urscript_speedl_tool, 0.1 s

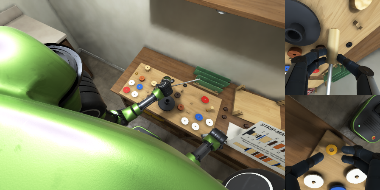R 505 883 39, 0 100 0, -98 0 -18, 36, tips 0 -27 129, 12 27 131, -12 26 131. L 220 762 414, 38 90 23, -6 -23 97, 20, tips 0 18 144, 12 -20 146, -12 -20 146. Base. Camera 912, 0 91 40, 100 0 0

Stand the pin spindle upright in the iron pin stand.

speedl(in_tool([0.000, 0.000, 0.000, 0.00, 0.00, 0.00]), a=5) # right
rq_move(182) # right
set_thumb([0.000, 0.000, 0.000]) # right
set_index([0.000, 0.000, 0.000]) # right
set_middle([0.000, 0.000, 0.000]) # right
speedl(in_tool([-0.008, -0.062, -0.057, -0.11, -0.51, -0.37]), a=5) # left
rq_move(244) # left
set_thumb([0.000, 0.000, 0.000]) # left
set_index([0.000, 0.000, 0.000]) # left
set_middle([0.000, 0.000, 0.000]) # left
set_base([0.000, 0.000, 0.00])
